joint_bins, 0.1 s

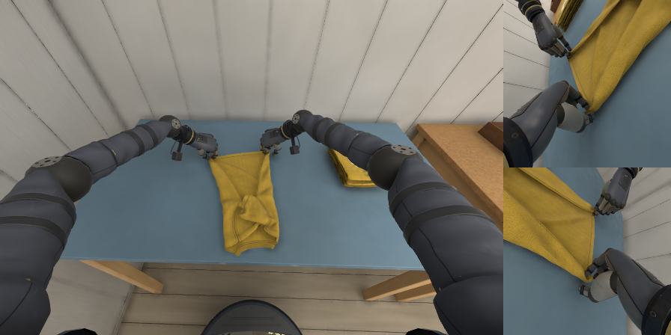R joints 76 15 -92 42 113 -47 -72, 712 -78 22, 25 -6 -97, 16 99 -2, 7, tips 15 31 124, 15 62 126, 6 44 74, -10 40 66, -22 39 59. L joints 74 30 -89 53 113 -48 -76, 690 175 16, 25 7 -97, -16 99 3, 0, tips 16 -39 123, 16 -56 124, 6 -45 63, -10 -43 56, -22 -42 51. Torso joints 668. Base. Head 0 48. Camera 129 0 577, 67 0 -74, 0 -100 0

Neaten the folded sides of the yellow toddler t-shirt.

128 128 128 128 128 128 128 4 128 129 128 128 126 128 128 128 128 128 128 128 128 128 128 128 128 128 128 128 128 128 0 128 128 128 128 128 128 128 128 128 128 128 128 128 128 128 128 128 128 128 128 128
